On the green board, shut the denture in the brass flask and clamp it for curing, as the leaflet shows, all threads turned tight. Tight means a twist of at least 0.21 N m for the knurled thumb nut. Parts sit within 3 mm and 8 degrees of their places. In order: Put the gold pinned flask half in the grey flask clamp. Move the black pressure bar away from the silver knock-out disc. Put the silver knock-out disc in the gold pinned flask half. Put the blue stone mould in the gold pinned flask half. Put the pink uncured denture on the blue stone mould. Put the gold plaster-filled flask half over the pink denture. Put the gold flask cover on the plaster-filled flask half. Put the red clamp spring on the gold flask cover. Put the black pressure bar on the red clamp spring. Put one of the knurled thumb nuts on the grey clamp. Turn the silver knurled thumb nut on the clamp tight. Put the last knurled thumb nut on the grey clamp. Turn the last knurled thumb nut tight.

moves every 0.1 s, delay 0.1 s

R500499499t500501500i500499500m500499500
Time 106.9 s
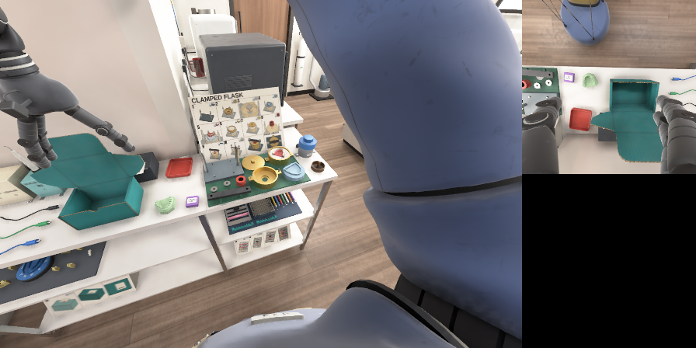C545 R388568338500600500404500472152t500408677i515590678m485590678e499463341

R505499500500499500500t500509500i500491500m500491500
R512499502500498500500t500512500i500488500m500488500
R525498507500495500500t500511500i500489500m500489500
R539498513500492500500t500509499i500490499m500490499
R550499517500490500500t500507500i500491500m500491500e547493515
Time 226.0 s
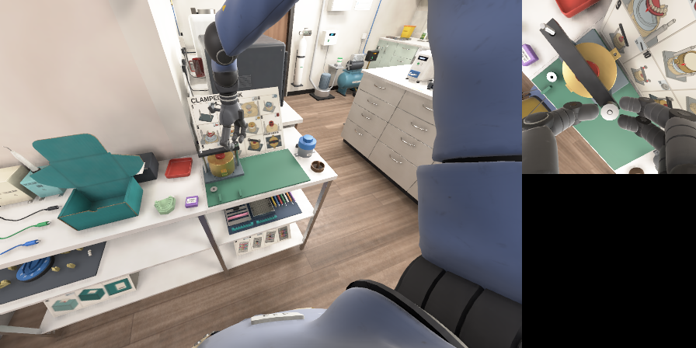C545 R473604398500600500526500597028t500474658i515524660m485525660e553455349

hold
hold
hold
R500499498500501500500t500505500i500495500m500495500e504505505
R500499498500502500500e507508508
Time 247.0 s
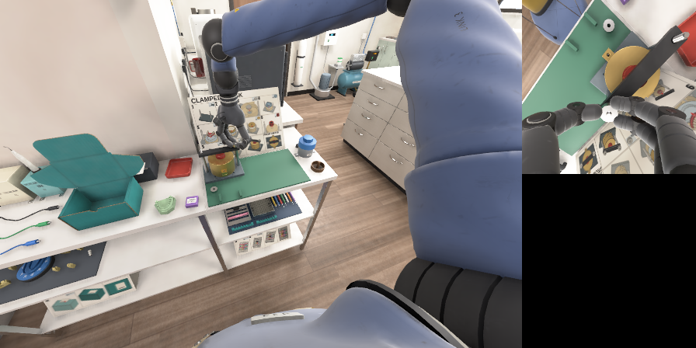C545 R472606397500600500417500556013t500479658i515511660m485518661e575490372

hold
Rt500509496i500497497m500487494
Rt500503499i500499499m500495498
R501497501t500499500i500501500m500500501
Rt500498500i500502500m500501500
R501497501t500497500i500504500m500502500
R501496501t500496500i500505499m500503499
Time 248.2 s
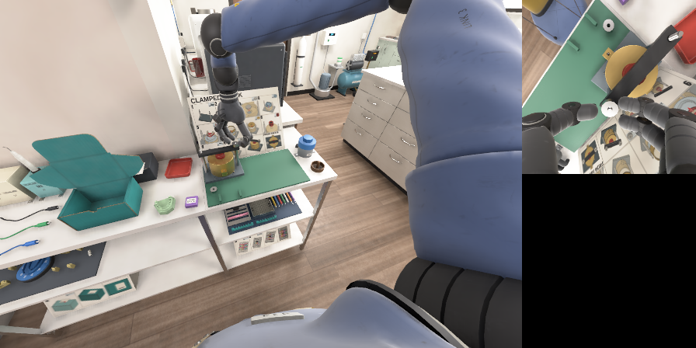C545 R473602398500600500418500557031t500473659i515528659m485526660e575488371

Ri500498501
Ri500495501
R499498498500499500500t500501500i500499501m500498500
R499494498500495500500m500499500e500495497
R498490496500490500500t500503499i500500499m500498499
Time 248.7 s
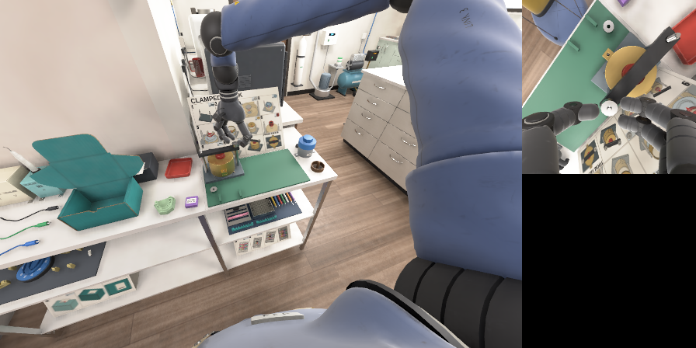C545 R473602398500600500416500554028t500474658i515526660m485524660e575487370

R494494489500477500500t500499500i500499500m500499500
R490502482500464500500t500501499i500497499m500498499
R487507479500458500500t500503499i500496499m500497499e489494498
R487507479500456500500t500499500i500501500m500500501e488492497
R487507477500455500500t500501500i500500501m500499500e488493498
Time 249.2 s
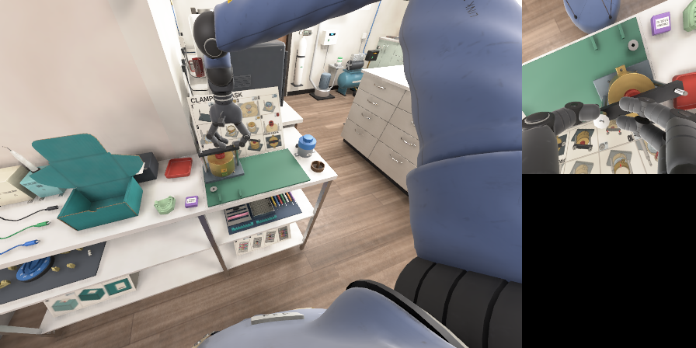C545 R468602391500600500400500502024t500477657i515524659m485522659e572484369

R487507477500455500500t500498501i500500501m500502501e488495499
R487507477500455500500e487494498
R487507478500456500500e486494498
R487507478499456500500e486494498
R487507478499455500500e485495498
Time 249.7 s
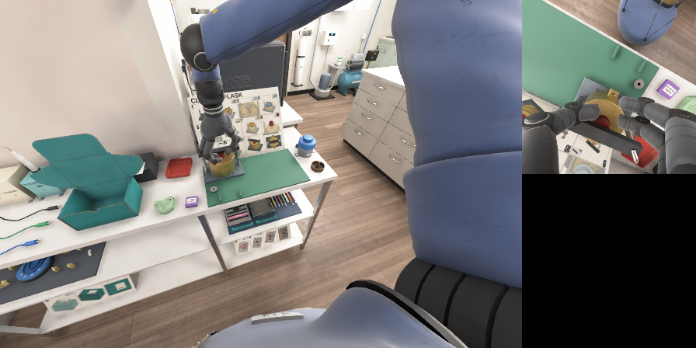C545 R462607379500600500432500427026t500475658i515524660m485523660e564479367

R487508477500455501500e485495497
R487507478500456501500e485495497
R487507478500456500500e483495497
R487508477500456500500e481495496
R488509480500456500500e482496497
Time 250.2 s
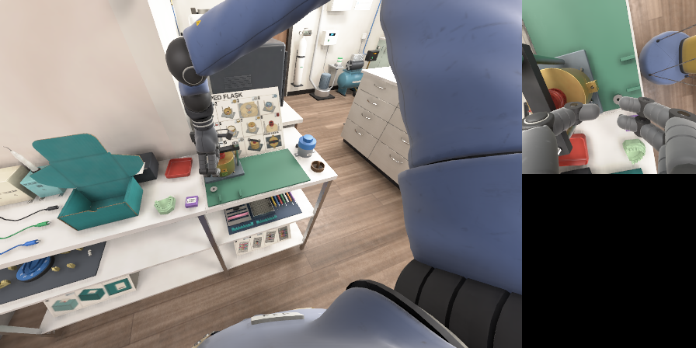C545 R455612368500600500510500400026t500475658i515524660m485524660e554475365

R490512483500457500500e483497498
R494521489500465501500e485505503
R497528495500476501500
R499527498500487500500
R499521499
